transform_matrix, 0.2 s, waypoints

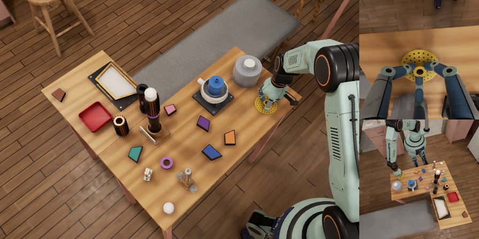R 288 -431 17, 1 0 -100, 77 63 0, 21, tips 0 -17 146, 17 10 146, -16 10 146. Base. Camera 299 296 1084, 21 -40 -89, -87 -50 2
matrix: -0.634 0.773 0.006 0.288 0.773 0.634 -0.002 -0.431 -0.005 0.004 -1.000 0.017; gripper: 0.021; thumb: 0.000 -0.017 0.146; index: 0.017 0.010 0.146; middle: -0.016 0.010 0.146
base: 0.000 0.000 0.000

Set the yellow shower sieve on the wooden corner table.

matrix: -0.616 0.788 0.006 0.288 0.788 0.616 -0.002 -0.431 -0.005 0.004 -1.000 0.016; gripper: 0.019; thumb: 0.000 -0.018 0.146; middle: -0.017 0.010 0.146
